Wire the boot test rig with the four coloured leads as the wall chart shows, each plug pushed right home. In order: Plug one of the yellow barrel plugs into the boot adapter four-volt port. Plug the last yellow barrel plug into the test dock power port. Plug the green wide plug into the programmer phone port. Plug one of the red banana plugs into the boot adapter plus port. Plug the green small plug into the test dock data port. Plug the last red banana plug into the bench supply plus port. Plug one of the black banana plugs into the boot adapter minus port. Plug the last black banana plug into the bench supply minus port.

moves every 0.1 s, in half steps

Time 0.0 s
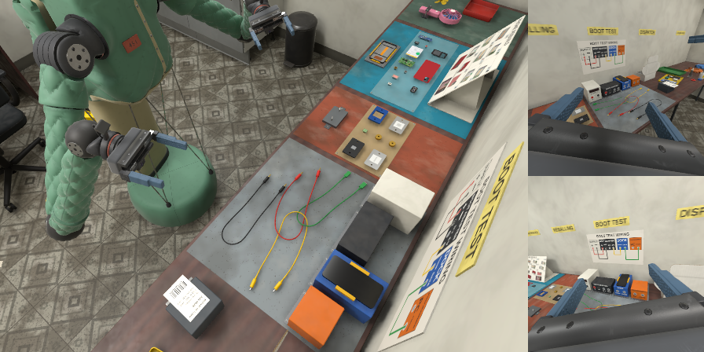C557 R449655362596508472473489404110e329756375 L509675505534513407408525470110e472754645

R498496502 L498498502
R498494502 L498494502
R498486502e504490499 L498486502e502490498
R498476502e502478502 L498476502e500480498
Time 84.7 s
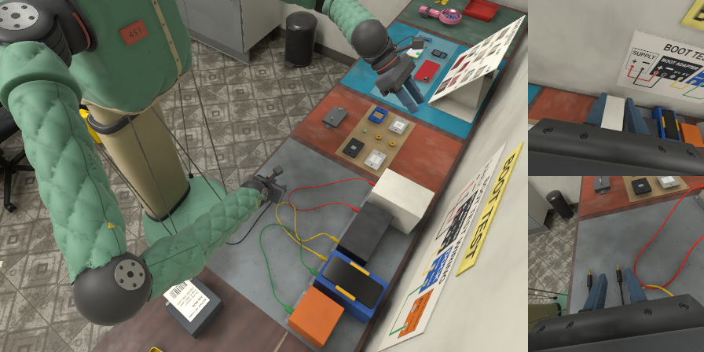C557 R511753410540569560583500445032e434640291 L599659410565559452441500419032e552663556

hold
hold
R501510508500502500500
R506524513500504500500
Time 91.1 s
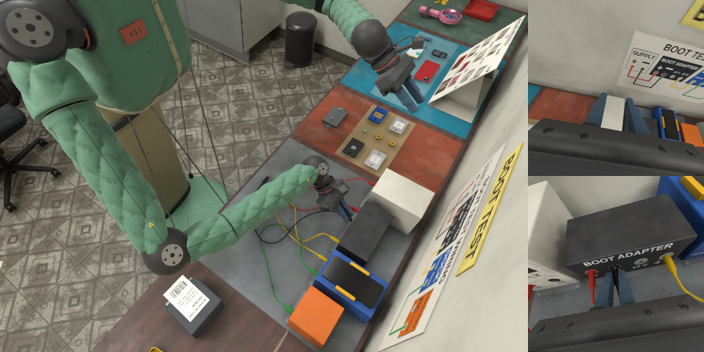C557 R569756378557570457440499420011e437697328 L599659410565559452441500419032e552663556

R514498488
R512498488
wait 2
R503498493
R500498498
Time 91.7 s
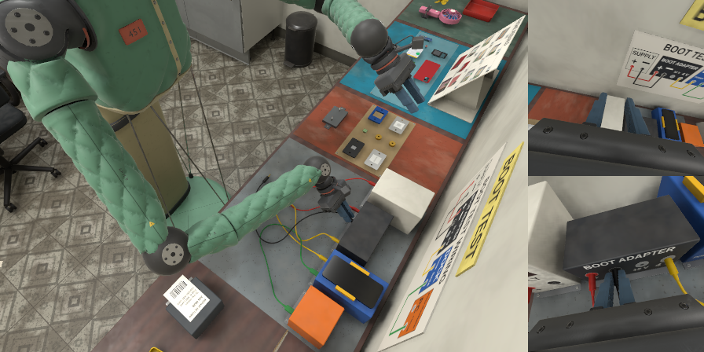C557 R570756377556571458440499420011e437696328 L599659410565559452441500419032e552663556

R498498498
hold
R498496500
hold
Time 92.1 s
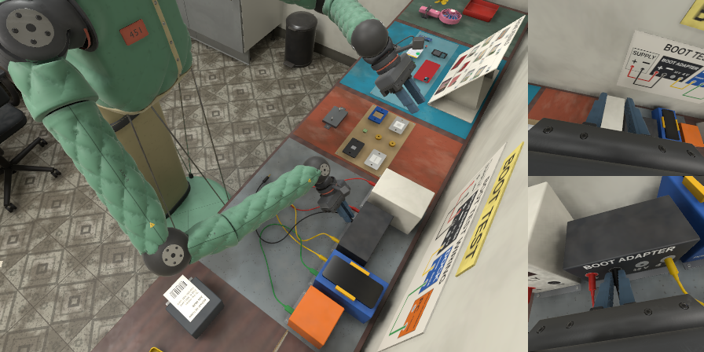C557 R570756377557570457440499420011e437696327 L599659410565559452441500419032e552663556

hold
R498496500500500498522
hold
hold
R496498499
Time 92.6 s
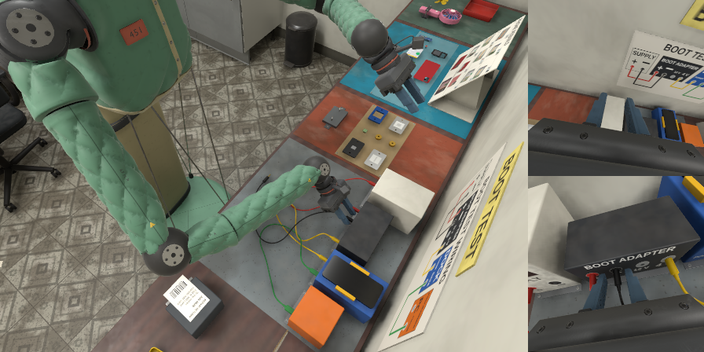C557 R570755377557570457440500420033e437696328 L599659410565559452441500419032e552663556

hold
hold
hold
hold
R491484505
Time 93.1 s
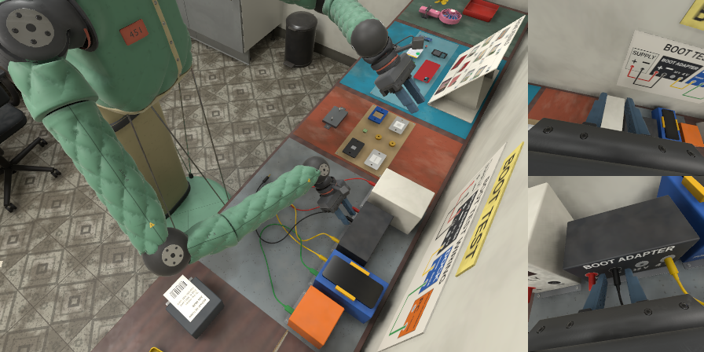C557 R570756377557570457440500420033e437696327 L599659410565559452441500419032e552663556

R477470512500498500500
R454458527500488500500
R428452543500476500500
R411458554500460498500
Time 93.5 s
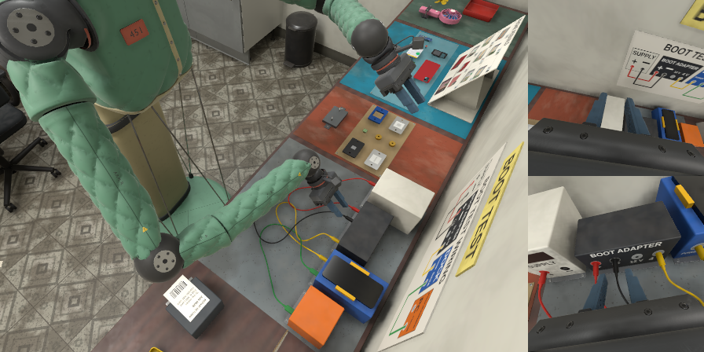C557 R561748383561570462447500415033e432695322 L599659410565559452441500419032e552663556

R400468562500442498500
R398480562500436500500
R398488562500434502500
R400496562502432500500
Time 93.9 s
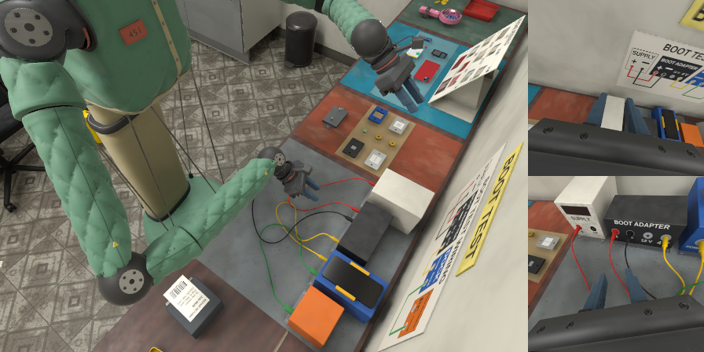C557 R540743396571569491489499401033e417687307 L599659410565559452441500419032e552663556

R404500561502432500500
R400504560502432502500
R400506558502432502500
R399512556502432500500
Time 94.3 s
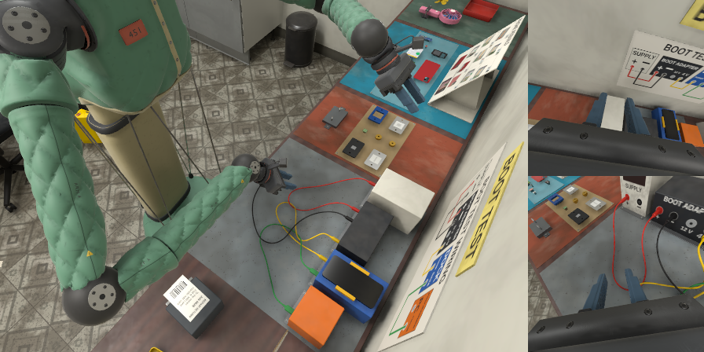C557 R520744408567570526536500407033e409675296 L599659410565559452441500419032e552663556

R401516556500432500500
R409522550500436502500
R421526542500442502500
R445528527502460502500
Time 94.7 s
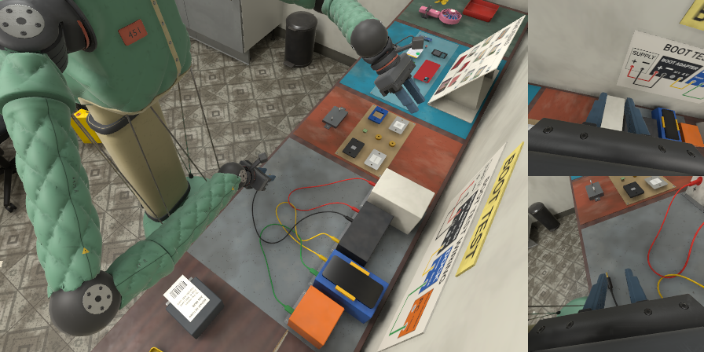C557 R501749419549569553574499433033e416660290 L599659410565559452441500419032e552663556

R468526513502478502500
R483516505500488500500
hold
R496498501
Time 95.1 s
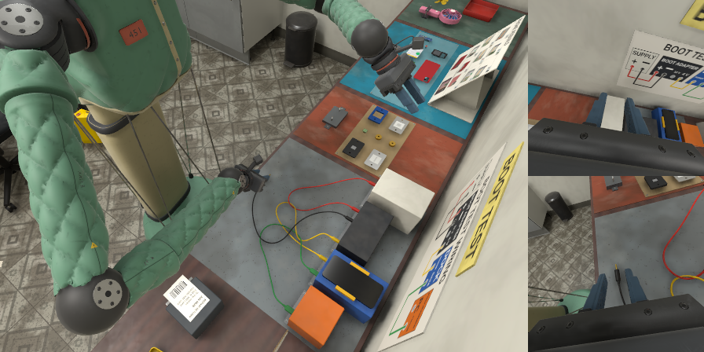C557 R497753420543569558580499441033e420656290 L599659410565559452441500419032e552663556

hold
hold
hold
R501506504
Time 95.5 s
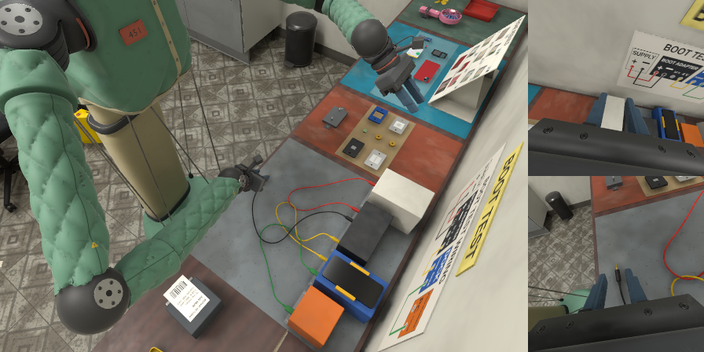C557 R497753420543569558581500441033e420656290 L599659410565559452441500419032e552663556

R503514510500502500500
R506524513e511528517
R508532515500502502500
R506536513500502502500
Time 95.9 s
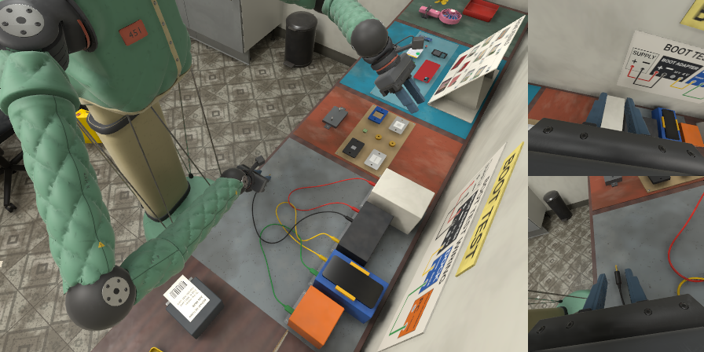C557 R498758423543570558580500440033e421662293 L599659410565559452441500419032e552663556

R505536509500502500500
R499530506
R498522502
R498510500
